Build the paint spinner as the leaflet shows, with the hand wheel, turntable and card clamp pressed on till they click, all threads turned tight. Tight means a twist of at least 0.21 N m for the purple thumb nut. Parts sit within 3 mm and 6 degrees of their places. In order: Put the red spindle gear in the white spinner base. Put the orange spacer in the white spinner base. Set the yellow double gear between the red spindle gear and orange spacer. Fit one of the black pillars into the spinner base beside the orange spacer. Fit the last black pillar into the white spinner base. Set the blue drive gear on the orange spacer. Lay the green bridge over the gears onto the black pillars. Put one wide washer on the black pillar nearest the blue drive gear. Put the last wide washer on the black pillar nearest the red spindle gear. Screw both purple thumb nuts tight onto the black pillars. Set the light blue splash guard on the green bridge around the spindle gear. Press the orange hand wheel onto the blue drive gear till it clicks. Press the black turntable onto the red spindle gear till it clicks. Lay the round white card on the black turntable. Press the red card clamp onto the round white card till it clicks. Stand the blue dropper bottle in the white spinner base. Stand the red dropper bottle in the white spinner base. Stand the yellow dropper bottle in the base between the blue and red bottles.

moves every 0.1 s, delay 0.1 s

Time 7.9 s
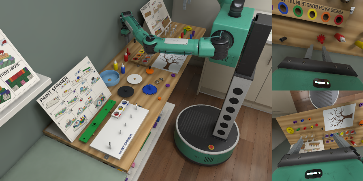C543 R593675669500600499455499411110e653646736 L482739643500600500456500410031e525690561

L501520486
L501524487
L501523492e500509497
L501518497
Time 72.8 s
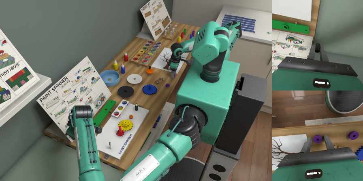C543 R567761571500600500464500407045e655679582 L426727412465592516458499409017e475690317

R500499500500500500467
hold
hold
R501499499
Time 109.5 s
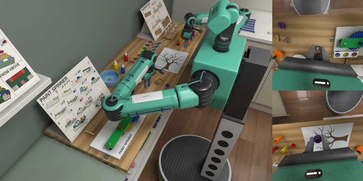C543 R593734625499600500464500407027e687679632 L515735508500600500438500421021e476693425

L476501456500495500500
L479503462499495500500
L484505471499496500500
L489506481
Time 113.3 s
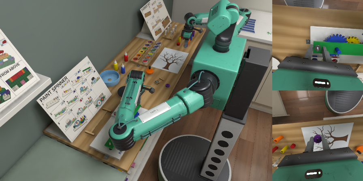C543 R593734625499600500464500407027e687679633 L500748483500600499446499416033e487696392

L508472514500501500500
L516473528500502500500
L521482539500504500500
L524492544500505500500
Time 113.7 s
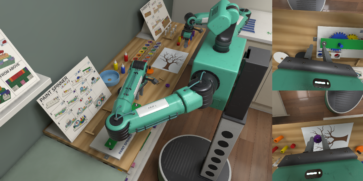C543 R593734625500600500464500407027e687679633 L505736492500600500444500417033e482692401

L525497545500505500500
L526499545500505500500
L526499545500505500500
L526499545501504500500e498499558
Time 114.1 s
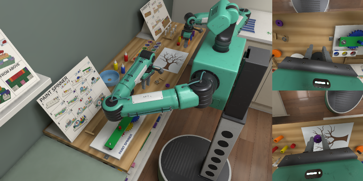C543 R593734626500600500464500407027e687679633 L516735513500600499438499422033e475693428

L525499545501504500500
L525500545501505500500
L525501544501505500500
L524503543501505500500
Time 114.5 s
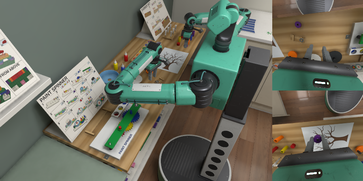C543 R593734626500600500464500407027e687679633 L527735534499600499432499426033e476693455

L521511538501505500500
L517518530501505500500
L511519518501504500500
L505516508501503500500
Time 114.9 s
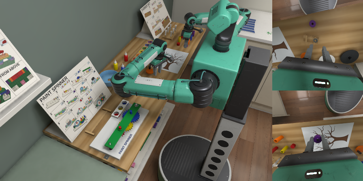C543 R593734626499600500464500407027e687679633 L535741550499600499427499432033e482696474

L502512502
L501509499
L501506499
L500503499500501500500
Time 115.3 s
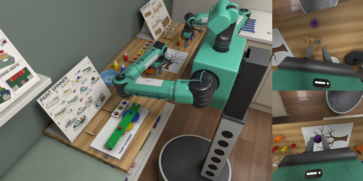C543 R593734625499600500464500407027e687679633 L536747552499600500426499433033e483699476

hold
hold
hold
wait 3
L501510498
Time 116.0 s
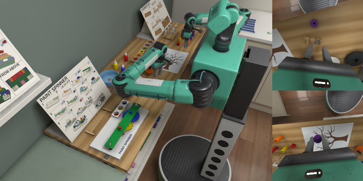C543 R593734626499600500464500407027e687679633 L536747552499600500425499434033e483700476

L501521498
L500523498
L500519498
L501516499e501506499
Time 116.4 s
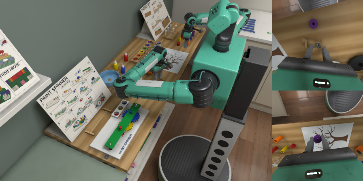C543 R593734626499600500464500407027e687679633 L536756551499600499425499434033e484704475

L501513499
L500507499
hold
hold
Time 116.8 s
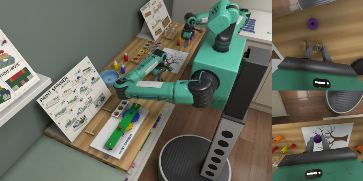C543 R593734626499600500464500407027e687679633 L536760552499600500425499434033e485706475

L501499498500500500467
hold
hold
hold
hold
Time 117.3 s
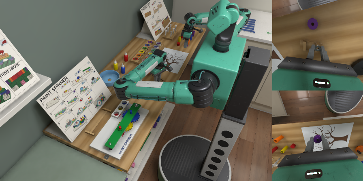C543 R593734626499600500464500407027e687679633 L536760551499600499425499434021e484706475

hold
L500487499
L500473498
L498460494
L494454487
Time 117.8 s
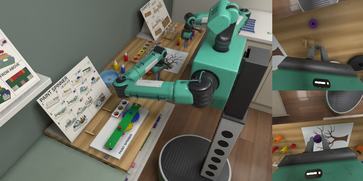C543 R593734626499600500464500407027e687679633 L536753551499600500425499434021e484703475

L488457474500499500500
L482467463500497500500e485481465
L478482455500497499500
L476493451499497499500
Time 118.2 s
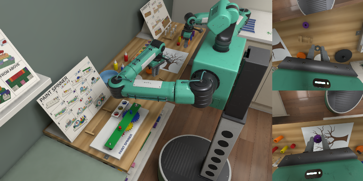C543 R593734626499600500464500407027e687679633 L529736539499600501427500432021e479694465

L476499449499497500500
L476500449499497500500
L476500449499497500500
L475500449500497500500
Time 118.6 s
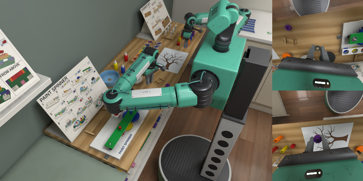C543 R593734625499600500464500407027e687679633 L519735517500600500430500428021e475693440

L475500449500497500500
L476500449499497500500e513494437
L476500450499497500500e517491436
L475500450500497500500
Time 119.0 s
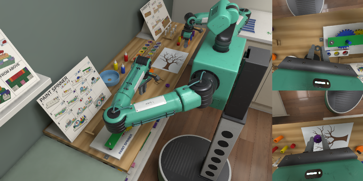C543 R593734625499600500464500407027e687679632 L508735494500600500433500425021e479692410

L475499450500497501500
L476499450499497501500
L476500450499497500500
L475500450500497500500
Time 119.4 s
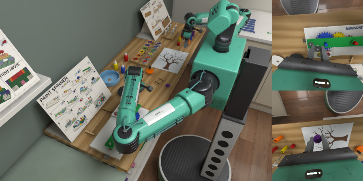C543 R593734625499600500464500407027e687679633 L497735472500600500437500423021e491689383

L476500450500497500500
L476499450
L476499451499498501500
L476500451499497501500
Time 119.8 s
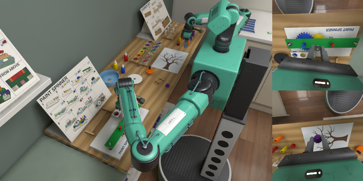C543 R593734625499600500464500407027e687679633 L486735450501600500440500420021e509685363

L475500451500496500500
L476499451500497500500
L477501453500497500500
L479502458500497501500
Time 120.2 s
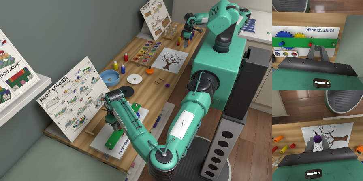C543 R593734625499600500464500407027e687679633 L475735428501600500444500417021e524680352

L485504469499498501500
L490506479499498500500
L494506487
L498506493
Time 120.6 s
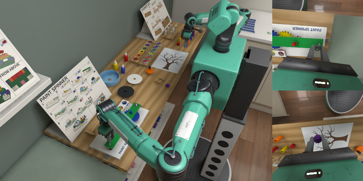C543 R593734625500600500464500407027e687679633 L469738415501600499446500416021e531678348

L500505497
L501503499
L501501500
hold
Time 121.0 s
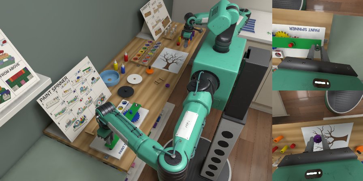C543 R593734625500600500464500407027e687679633 L468740414501600499446500416021e532677348

hold
hold
hold
L501499501
hold
L501499500
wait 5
L501504499
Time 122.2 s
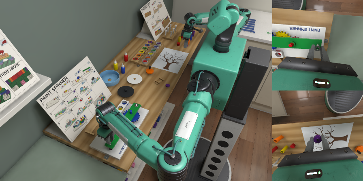C543 R593734625500600500464500407027e687679633 L468740414501600499446500416021e531678348

L501508499
L500508500
L500506500
L499506500
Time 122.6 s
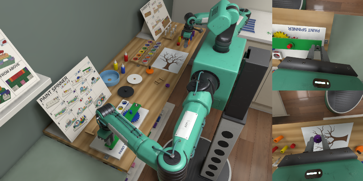C543 R593734625500600500464500407027e687679633 L468743414501600499446500416021e531678348

L498506501
L500505501
L501505500
L502502499500500501500
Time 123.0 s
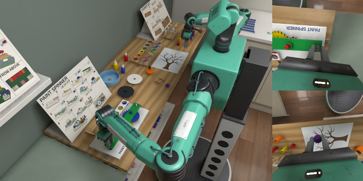C543 R593734625500600500464500407027e687679633 L467746415501600499446500416021e530678349

hold
hold
hold
L501502500
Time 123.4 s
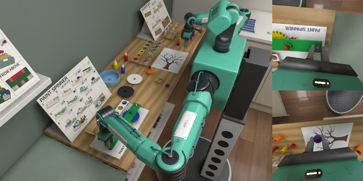C543 R593734625500600500464500407027e687679633 L467747415500600499446499416021e531678348

L502505500
L502504499
hold
hold
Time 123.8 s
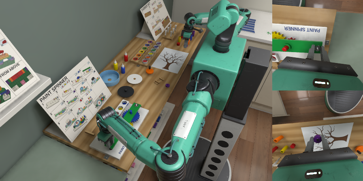C543 R593734625500600500464500407027e687679633 L467748415500600499446499416021e530678348

hold
L502500500500500500512
hold
hold
hold
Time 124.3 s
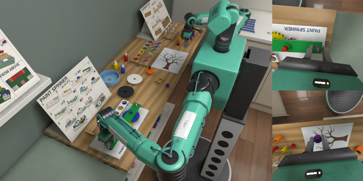C543 R593734625500600500464500407027e687679633 L468748415500600499446499416033e531678348

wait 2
L501487500
L503475503
L510471515500499500500
L518473530500497500513
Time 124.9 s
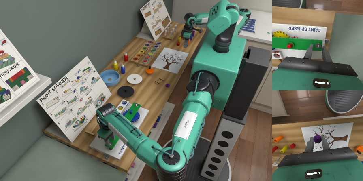C543 R593734625500600500464500407027e687679633 L469741416500600499447499415033e531678348

L523483541500496500500
L526492546500496499500
L528497547500496499500e470507517
L528499547500496500500e467507521
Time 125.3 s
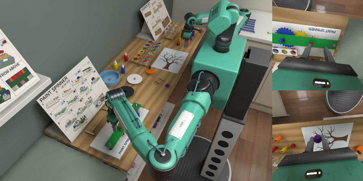C543 R593734625500600500464500407027e687679633 L478735435500600499452499412046e523681352

L528500546500496500500e466508524
L528500547501496500500e464511530
L527499547501496500500e462510536
L528499547500496499500e460510541
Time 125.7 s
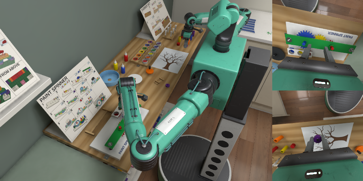C543 R593733625499600500464500407027e687679633 L490735456500600499457499410046e508684363

L528499547501496499500e462510546
L528499547501496500500e464511551
L530499546500496500500e465510556
L531500545500496500500e468508558
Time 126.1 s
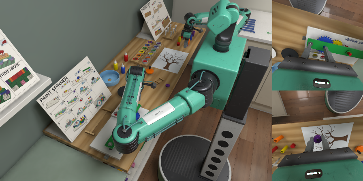C543 R593733625500600500464500407027e687678633 L502735478500600499463499407046e491689384

L532499544501496500500e474507562
L533498543501496500500e478506561
L535500541501496500500
L536500540500496499500
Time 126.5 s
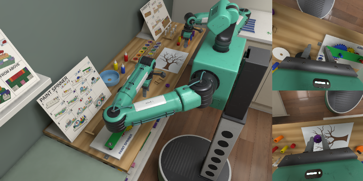C543 R593734626500600500464500407027e687679633 L516735498499600499469499405046e479692411

L536499540500496499500
L536499540501497500500
L535499540501497500500
L535499540501496500500
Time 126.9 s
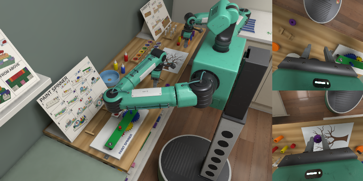C543 R593734626500600500464500407027e687679633 L532735517500600499474499403046e475694442

L536500540501496500500
L536502539501496500500e514489558
L532509535501496500500e514486548
L526516529501496499500e514499536
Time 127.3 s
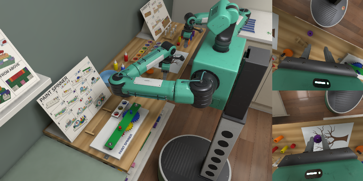C543 R593734626500600500464500407027e687679633 L547736535499600499481499402046e480693470

L517519519501497499500e511507523
L508519508501498500500e506510510
L502514502501498500500
L501509500
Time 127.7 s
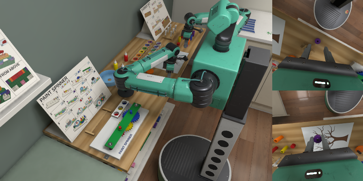C543 R593734626499600500464500407027e687679633 L553744543499600500485500401046e485694481

L501506499
L501504499
hold
hold
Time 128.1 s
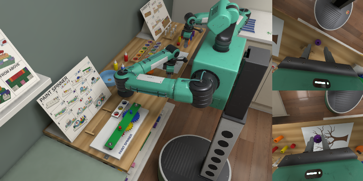C543 R593734626499600500464500407027e687679633 L554747543500600500486500401046e485696481

hold
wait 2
L500499497
hold
hold
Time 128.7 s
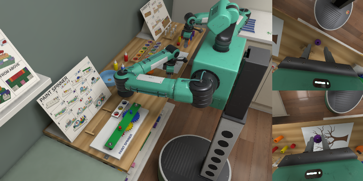C543 R593734626499600500464500407027e687679633 L553747542500600500486500401046e485696481

L500499499
hold
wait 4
L501508498
L500516498
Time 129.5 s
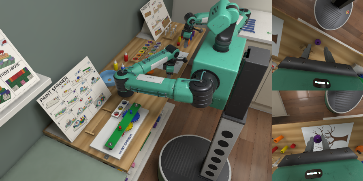C543 R593734626499600500464500407027e687679633 L553747542500600500486500401046e485696481

L500520498
L500520498
L501517499
L501514499
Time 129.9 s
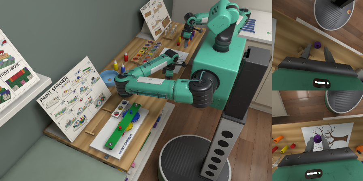C543 R593734626499600500464500407027e687679633 L553756542500600500486500401046e485701480

L501512499
L500510499
L500505499
hold
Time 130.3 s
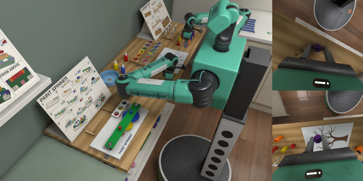C543 R593734626499600500464500407027e687679633 L553762542500600500486500401046e486704479

hold
L501499498500500500460
L501499498500500500460
L500500499500500500464
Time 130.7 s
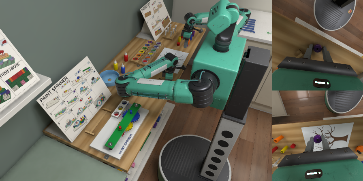C543 R593734626499600500464500407027e687679633 L553762542500600500486500401029e486704479

L500500499
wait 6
R492499491500498500500 L500487499
R482499483500496500500 L500473498
R472499475500493500500 L497461495e495476501
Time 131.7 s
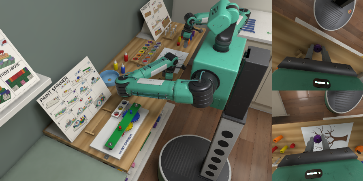C543 R592734624499600500465500406027e685679634 L553760542500600500486500401028e486703479

R465498469500491500500 L494454491500499500500
R462498466500491500500 L489456485500495500500
R461499465500491501500 L483463478500490500500
R461499463500490501500 L477475470500486500500
